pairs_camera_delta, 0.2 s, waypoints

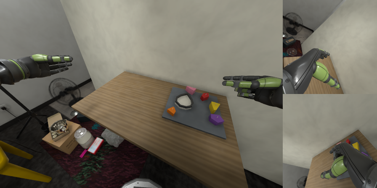R 288 -45 314, -77 -22 61, 64 -29 71, 52, tips 15 -1 125, 15 88 126, 6 44 75, -10 40 66, -21 39 60. L -300 -146 386, 78 -33 54, 62 29 -73, 96, tips 15 12 123, 21 -106 124, 4 -106 125, -13 -107 122, -28 -104 102. Base. Camera 456, -1 -77 -63

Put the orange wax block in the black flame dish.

R: position x=-7 y=+8 z=+49 rotation rx=-1.9 ry=+0.3 rz=-1.4 grip=-12 thumb thumb_x=+0 thumb_y=+9 thumb_z=+0 index index_x=+0 index_y=-7 index_z=+0 middle middle_x=+0 middle_y=+0 middle_z=+0 ring ring_x=+0 ring_y=+0 ring_z=+0 little little_x=+1 little_y=+0 little_z=+0 | L: position x=+0 y=+0 z=+0 rotation rx=+0.0 ry=+0.1 rz=+0.0 | base forward=+0 left=+0 turn_left=+0.0
